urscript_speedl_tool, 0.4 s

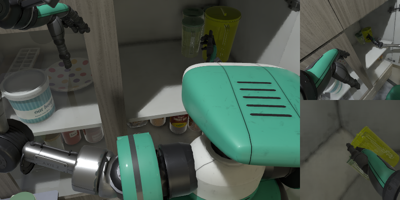R 199 573 1035, -72 -18 67, 69 -29 67, 0, tips 64 96 80, 23 80 105, 5 84 111, -13 79 106, -32 68 92. L -177 297 532, 27 95 18, -18 23 -95, 96, tips 15 12 123, 21 -106 124, 4 -106 125, -13 -107 122, -28 -104 102. Camera 1884, -1 66 75, 100 1 0

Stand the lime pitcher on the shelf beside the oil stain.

speedl(in_tool([0.021, 0.054, -0.090, -0.72, -0.08, 0.03]), a=5) # right
rq_move(255) # right
set_thumb([0.000, 0.000, 0.000]) # right
set_index([0.000, 0.000, 0.000]) # right
set_middle([0.000, 0.000, 0.000]) # right
set_ring([0.000, 0.000, 0.000]) # right
set_little([0.000, 0.000, 0.000]) # right
speedl(in_tool([0.000, 0.000, 0.000, 0.00, 0.00, 0.00]), a=5) # left
rq_move(0) # left
set_thumb([0.000, 0.000, 0.000]) # left
set_index([0.000, 0.000, 0.000]) # left
set_middle([0.000, 0.000, 0.000]) # left
set_ring([0.000, 0.000, 0.000]) # left
set_little([0.000, 0.000, 0.000]) # left
